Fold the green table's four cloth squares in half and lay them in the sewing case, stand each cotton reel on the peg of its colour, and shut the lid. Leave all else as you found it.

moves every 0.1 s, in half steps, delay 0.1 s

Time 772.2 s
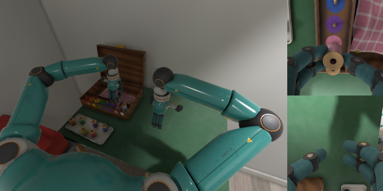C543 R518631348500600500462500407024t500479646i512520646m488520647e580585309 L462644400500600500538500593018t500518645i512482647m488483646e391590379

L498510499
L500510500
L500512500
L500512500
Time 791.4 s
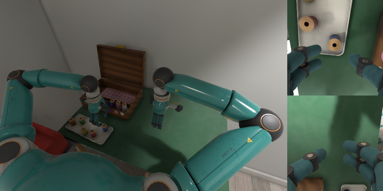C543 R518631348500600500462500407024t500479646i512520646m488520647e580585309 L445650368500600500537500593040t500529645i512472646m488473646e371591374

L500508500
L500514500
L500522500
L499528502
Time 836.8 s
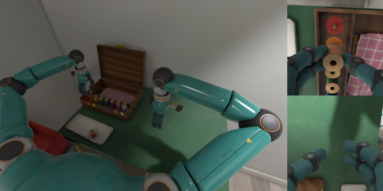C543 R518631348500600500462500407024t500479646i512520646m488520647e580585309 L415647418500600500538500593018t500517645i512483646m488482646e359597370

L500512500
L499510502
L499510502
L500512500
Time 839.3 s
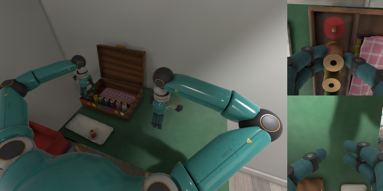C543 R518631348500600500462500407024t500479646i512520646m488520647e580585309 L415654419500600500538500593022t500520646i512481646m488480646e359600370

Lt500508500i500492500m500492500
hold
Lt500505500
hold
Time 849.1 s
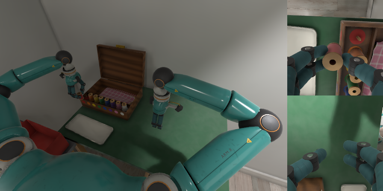C543 R518631348500600500462500407024t500479646i512520646m488520647e580585309 L405643410500600500538500593018t500517645i512482646m488482647e348595361

L505506553
L503504542
L501502530
L502502516
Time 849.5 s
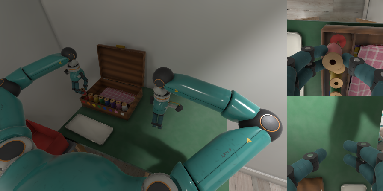C543 R518631348500600500462500407024t500479646i512520646m488520647e580585309 L406644421500600500538500593018t500517645i512482646m488482647e356597367

hold
L500500500
hold
hold
L499504502
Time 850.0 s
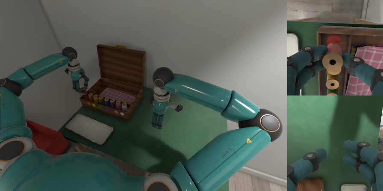C543 R518631348500600500462500407024t500479646i512520646m488520647e580585309 L406644422500600500538500593018t500517645i512482646m488482647e356597368

L499510502
L499512502t500489496i500511496m500511496
L500512500
L500512500
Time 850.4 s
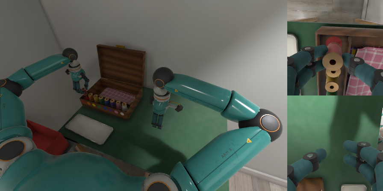C543 R518631348500600500462500407024t500479646i512520646m488520647e580585309 L406646422500600500538500593018t500517645i512482646m488482646e356597368

L500512500
L500510500
L500510500
L500512500
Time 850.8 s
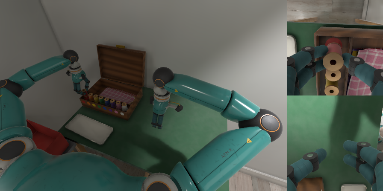C543 R518631348500600500462500407024t500479646i512520646m488520647e580585309 L406649422500600500538500593018t500517645i512482646m488483646e356598368

L500512500
L500512500
L500512500
L500512500
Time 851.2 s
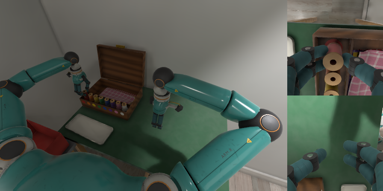C543 R518631348500600500462500407024t500479646i512520646m488520647e580585309 L406651422500600500538500593018t500517645i512482646m488483646e355599368

L500510500
L502508501
L500508500
L500508500
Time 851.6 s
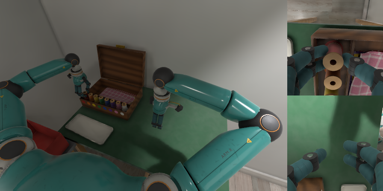C543 R518631348500600500462500407024t500479646i512520646m488520647e580585309 L406653422500600500538500593018t500517645i512482646m488483646e355600368

L500506500
L500506500
L500506500
L500500500
hold
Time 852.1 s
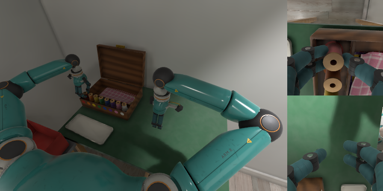C543 R518631348500600500462500407024t500479646i512520646m488520647e580585309 L406654422500600501538500593018t500517645i512482646m488483646e355600368

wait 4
Lt500491497i500507498m500507498
Lt500497499i500502499m500502499
Lt500501500i500499500m500499500
Lt500502500i500498500m500498500
Lt500503500i500497500m500497500
Lt500505500i500496500m500496500
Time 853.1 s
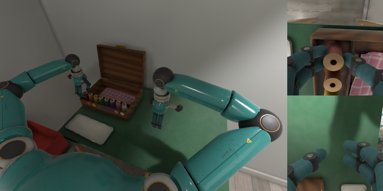C543 R518631348500600500462500407024t500479646i512520646m488520647e580585309 L406654422500600500538500593023t500520646i512480646m488480646e355600368

Lt500510500i500491500m500491500
Lt500508500i500494500m500493500
hold
hold
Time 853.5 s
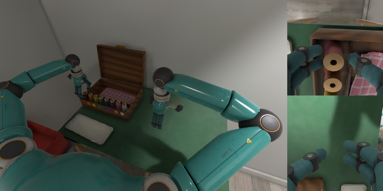C543 R518631348500600500462500407024t500479646i512520646m488520647e580585309 L406654422500600500538500593038t500528646i512473646m488473646e355600368

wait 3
L500496500
L500492500
L500482500
L500474500
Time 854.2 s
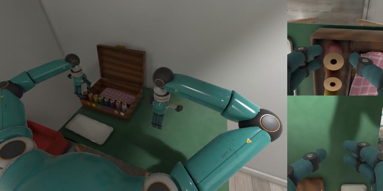C543 R518631348500600500462500407024t500479646i512520646m488520647e580585309 L406653422500600500538500593040t500529646i512473646m488472646e355600368

L500466500
L500464500
L500476500
hold
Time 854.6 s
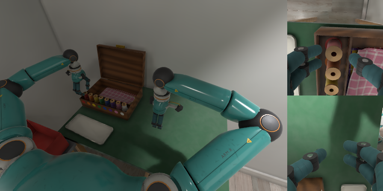C543 R518631348500600500462500407024t500479646i512520646m488520647e580585309 L406646422500600500538500593040t500529646i512473646m488472646e356598368

hold
hold
R500494500 L500494500
R500482500e502502507 L500480500501500498500e500496500
R500466500e500498511 L500464500e500486500
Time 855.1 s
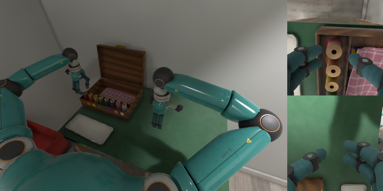C543 R518630348500600500462500407024t500479646i512520646m488520647e580585309 L406645422500600500538500593040t500529646i512473646m488472646e356598368

R500454500503500499500e498490510 L500452500e504478500
R499456497e497484507 L500456500e506478500
R499458497e496476505 L500458500502502501500e503472499
R500454500e497470501 L500454500e503464497
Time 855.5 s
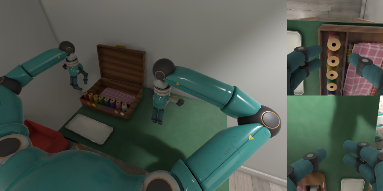C543 R518620348501600501462502407024t500479646i512520646m488520647e579582311 L406634422501600501538499593040t500529646i512473646m488472646e357592368

R500454500e496466499 L500452500e504462495
R500462500e497468497 L501462498e504466495
R500466500e497470497 L501466498e504468495
R500468500e498472495 L500468500e505468493
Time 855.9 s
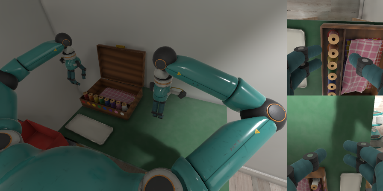C543 R518612348501600501462502407024t500479646i512520646m488520647e579576311 L406626422501600502538498592040t500529646i512473646m488472646e358586367

R500464500e496470494 L500464500e507464492
R499462502e495466491 L500464500e508460490
R499474502e494472489 L500476500498500499500e510464491
R499494502497500501500e496490494 L499498502e511482494
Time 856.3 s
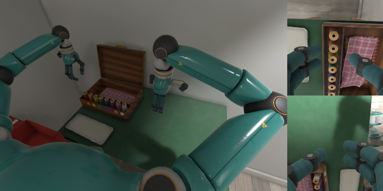C543 R518604348501600501462502407024t500479646i512520646m488520647e578569310 L406617422501600502538498592040t500529646i512473646m488472646e359578366

R501504503e498504499 L501508503497500501500
hold
L500502500
hold
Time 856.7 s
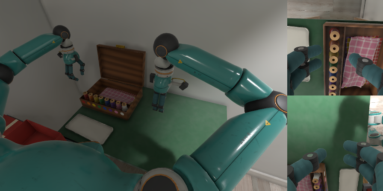C543 R519604349500600500462500407024t500479646i512520646m488520647e577569309 L406619422500600499538501592040t500529646i512473646m488472646e361576365

hold
B504500499
B514499497
B524499494
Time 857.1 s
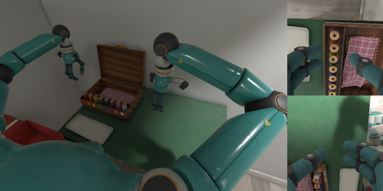C543 R519603348500600500462500407024t500479646i512520646m488520647e577569310 L406618422500600500538500592040t500529646i512473646m488472646e361576366

B524499494
B513499497
hold
hold
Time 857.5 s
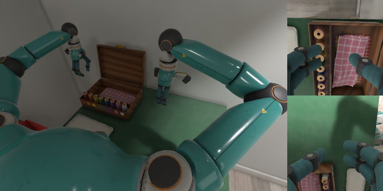C543 R523604358500600499461499408024t500479646i512520646m488520647e580569316 L411619433500600499540501592040t500529646i512473646m488472646e365576375

hold
hold
hold
hold
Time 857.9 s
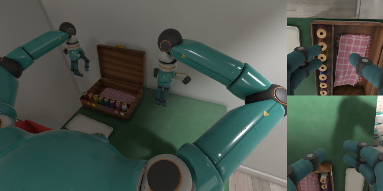C543 R522603356500600500461500408024t500479646i512520646m488520647e580568315 L410618431500600500540500592040t500529646i512473646m488472646e365576374

hold
hold
hold
L509492504503500499500t500504499i500495500m500496500
